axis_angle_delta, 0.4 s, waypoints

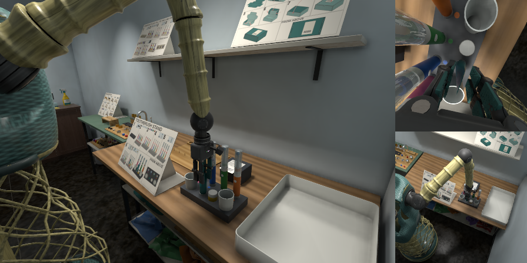R 515 -529 921, 0 0 -100, -100 5 0, 32. Base. Camera 7 -945 1335, 72 62 -32, 65 -76 -2

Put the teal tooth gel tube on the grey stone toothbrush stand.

position: -0.4 0.1 5.1
base: 0.0 0.0 0.0
